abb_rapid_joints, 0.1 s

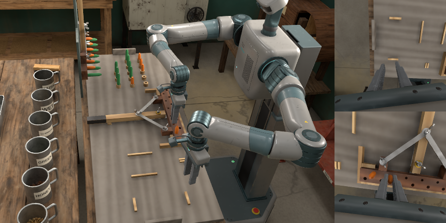R joints 84 6 -90 107 -96 91 -79, 469 87 79, 0 0 -100, 0 -100 0, 15. L joints 115 75 -111 105 -83 91 -140, 517 514 180, 0 -1 -100, 19 -98 1, 34. Torso joints 744. Base. Camera 861 1321 1204, -21 -74 -64, -97 21 8
T_ROB_R: MoveAbsJ [84.2,6.0,-90.0,107.3,-96.0,91.1,-78.6], vmax, fine, tool0;
T_ROB_R: g_MoveTo 15.3;
T_ROB_L: MoveAbsJ [115.2,75.1,-111.1,104.8,-82.9,91.3,-140.5], vmax, fine, tool0;
T_ROB_L: g_MoveTo 34.1;
Set_torso [744.4];
Set_base [0.0,0.0,0.0];

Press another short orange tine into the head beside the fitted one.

T_ROB_R: MoveAbsJ [82.8,6.0,-91.3,106.9,-97.8,90.0,-78.8], vmax, fine, tool0;
T_ROB_R: g_MoveTo 0.3;
Set_base [0.1,0.1,0.0];
